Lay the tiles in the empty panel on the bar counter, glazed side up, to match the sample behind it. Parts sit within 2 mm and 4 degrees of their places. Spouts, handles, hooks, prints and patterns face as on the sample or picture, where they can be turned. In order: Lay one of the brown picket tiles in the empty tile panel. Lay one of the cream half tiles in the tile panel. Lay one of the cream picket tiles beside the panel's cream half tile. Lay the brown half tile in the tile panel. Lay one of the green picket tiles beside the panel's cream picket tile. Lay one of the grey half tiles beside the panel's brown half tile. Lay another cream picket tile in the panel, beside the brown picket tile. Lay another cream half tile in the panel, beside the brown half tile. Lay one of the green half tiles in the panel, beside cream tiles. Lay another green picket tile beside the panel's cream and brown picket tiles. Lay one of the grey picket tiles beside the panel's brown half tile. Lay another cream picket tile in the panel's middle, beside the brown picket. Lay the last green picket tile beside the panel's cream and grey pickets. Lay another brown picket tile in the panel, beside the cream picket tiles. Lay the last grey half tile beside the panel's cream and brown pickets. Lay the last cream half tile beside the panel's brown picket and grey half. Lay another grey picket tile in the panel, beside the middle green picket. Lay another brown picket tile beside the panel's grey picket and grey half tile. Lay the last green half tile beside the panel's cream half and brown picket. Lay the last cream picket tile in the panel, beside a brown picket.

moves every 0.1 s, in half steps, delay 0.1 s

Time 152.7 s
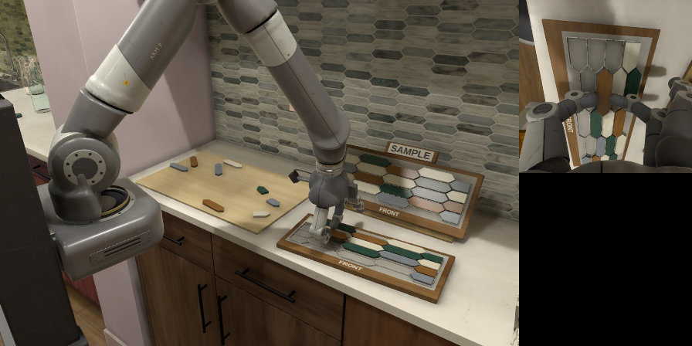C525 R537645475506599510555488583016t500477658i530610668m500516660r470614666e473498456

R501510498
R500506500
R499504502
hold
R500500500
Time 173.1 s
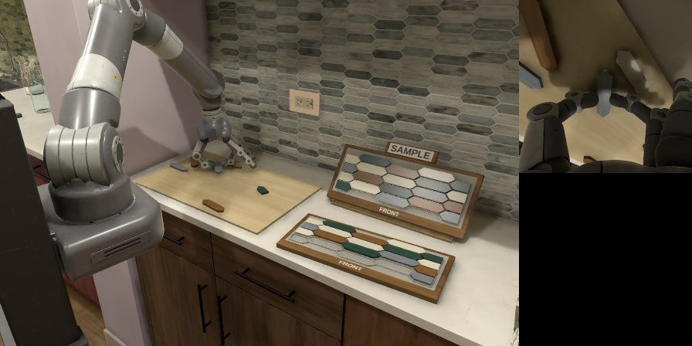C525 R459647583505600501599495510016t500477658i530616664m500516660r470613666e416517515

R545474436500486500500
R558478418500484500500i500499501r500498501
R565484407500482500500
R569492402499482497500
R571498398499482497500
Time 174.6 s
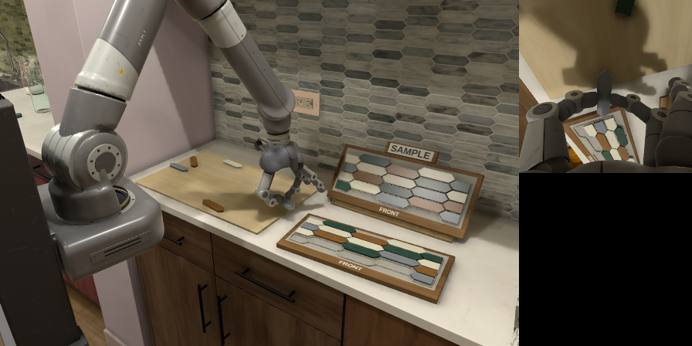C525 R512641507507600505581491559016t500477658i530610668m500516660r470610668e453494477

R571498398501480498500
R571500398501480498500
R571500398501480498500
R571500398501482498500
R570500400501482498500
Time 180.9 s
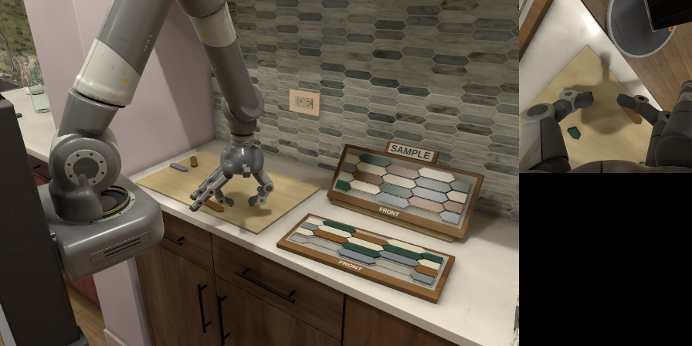C525 R479641506493600499402493482037t500468658i530624657m500529660r470625657e459490458

R432500551500434500500
R437508547500440500500
R447518539501450498500
R459522528503466499500
R473520518502484501500
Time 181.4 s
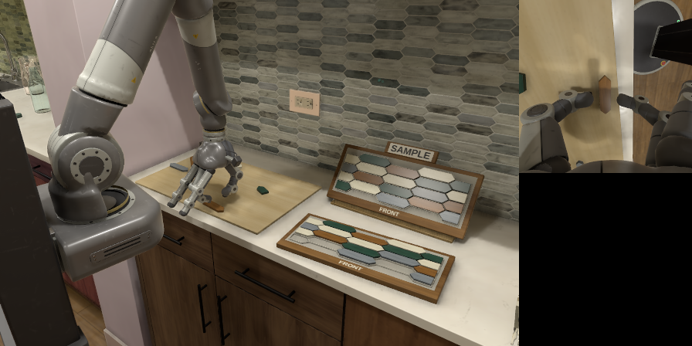C525 R462643519496600496427495432037t500468658i530624657m500529660r470625657e457491466

R487514508
R498508503500500500500
hold
R500500500
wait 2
R499510502t500505500m500495500
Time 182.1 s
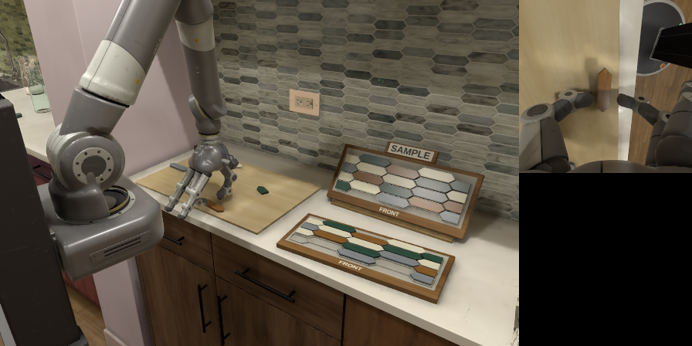C525 R460646520496600496429495430037t500468658i530624657m500529660r470625657e458493470

R501520503502502501500
R502518501t500505500m500495500
R502510501t500503500m500495500
R498504499t500503500m500495500
Rt500503500m500495500
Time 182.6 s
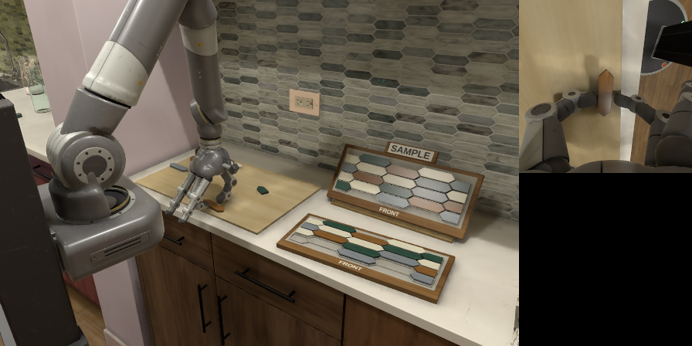C525 R460649521496600497429495430026t500473658i530624657m500523660r470625657e460495473

Rt500504500m500495500
Rt500504500m500495500
Rt500504500m500495500
Rt500500499m500499499
Rt500501498i500497502m500497498r500498502
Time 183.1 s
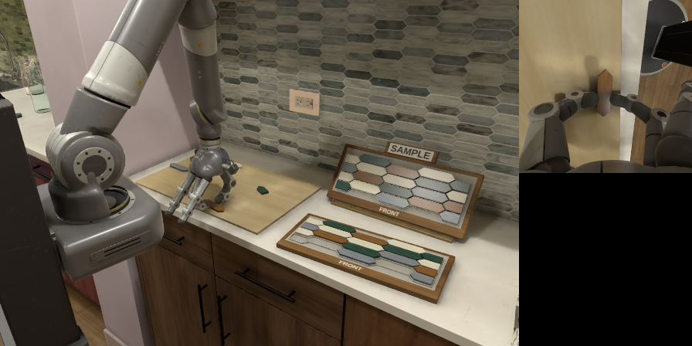C525 R460649521496600497429495430016t500477659i530624657m500517661r470625657e460495473

Ri500495504r500495504
R500498500t500502499i500493506m500496498r500494505
R502494501i500493505r500495504
R504488498498504499500i500492506r500494505
R509482494498508499500r500494504
R520476485500516500500
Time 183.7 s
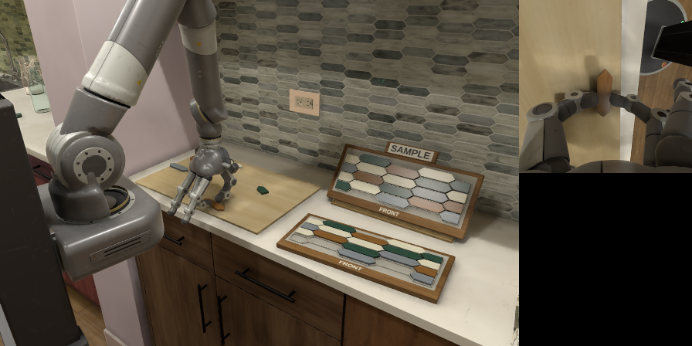C525 R460648521496600496428495431016t500477658i530615665m500516660r470618663e459495472

R534474475500528500500i500498502
R555476462500542500500i500498501r500497502
R570480453499552502500
R580486445501560503500
R585492442501566503500
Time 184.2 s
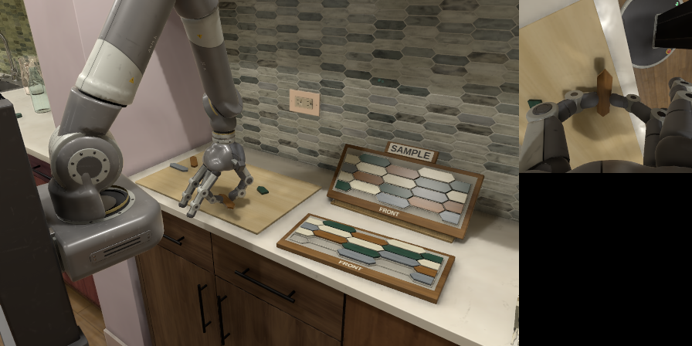C525 R472642513495600498410494458016t500477658i530610668m500516660r470611667e458491462

R585496442499568502500
R585498442499568502500
R585500439499566502500
R587500438500566500500
R586500440500566500500
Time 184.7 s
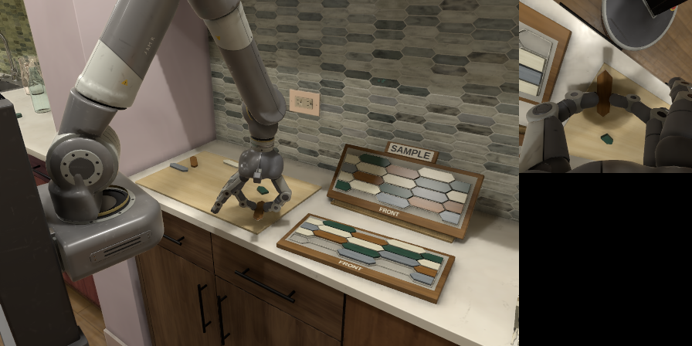C525 R496641496492600502403492521016t500477658i530610668m500516660r470610668e463491452

R585500442500566500500e519510486
R586500440500568500500
R584500441500568500500
R584500441500566500500
R585500442500566500500
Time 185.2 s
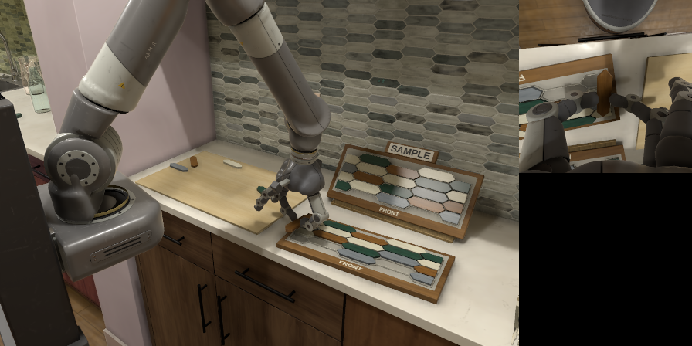C525 R520641479494600507437491577016t500477658i530610668m500516660r470610668e470494447

R585500442500566500500
R585500442501566498500
R584500441501566498500
R584500441503566499500
R585498442501566498500
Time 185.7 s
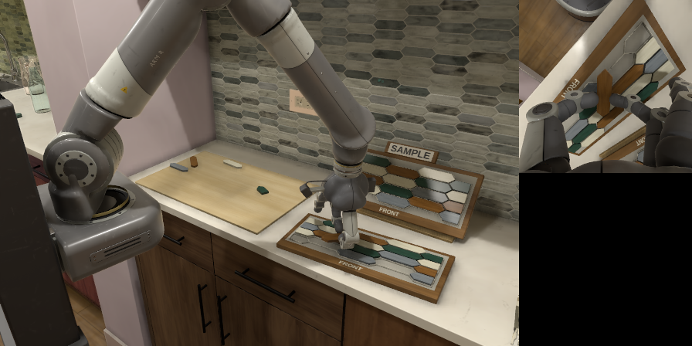C525 R544641463499599510497490599016t500477658i530610668m500516660r470610668e478500443

R582500442501566498500
R571502452501558498500
R560506458499546497500
R541510472499526497500
R527514482501510498500
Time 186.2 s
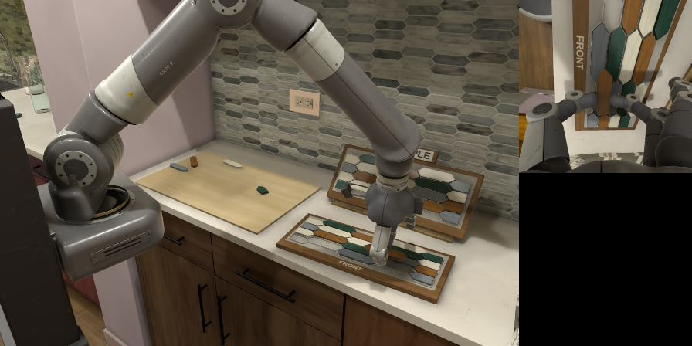C525 R565642448505599510552489585016t500477658i530610668m500516660r470610668e487508442

R513512492
R504506498
R499504502
hold
hold
